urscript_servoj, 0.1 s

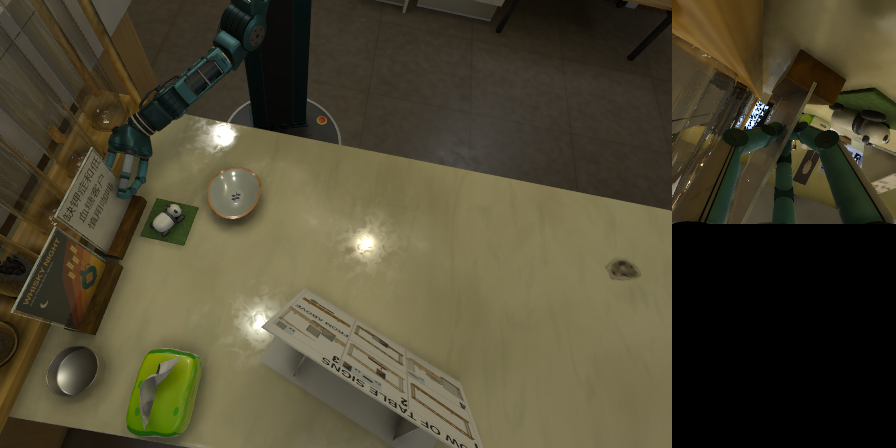R joints 48 19 67 -47 -20 -55, 521 -442 835, 86 -33 -38, 36 93 0, 0, tips 0 -10 152, 5 3 151, -6 3 150. Torso joints 654. Base. Camera 1019 -119 1673, -37 17 -91, 20 97 10
servoj([0.8424, 0.3258, 1.1774, -0.8223, -0.3475, -0.9577])
rq_move(255)
set_thumb([0.000, -0.010, 0.152])
set_index([0.005, 0.003, 0.151])
set_middle([-0.006, 0.003, 0.150])
set_torso([0.654])
set_base([0.000, 0.000, 0.0000])

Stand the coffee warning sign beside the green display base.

servoj([0.8440, 0.3252, 1.1800, -0.7707, -0.3302, -1.0100])
rq_move(181)
set_thumb([0.000, 0.024, 0.127])
set_index([-0.030, -0.017, 0.114])
set_middle([0.027, -0.016, 0.116])
set_base([0.000, 0.000, -0.0004])
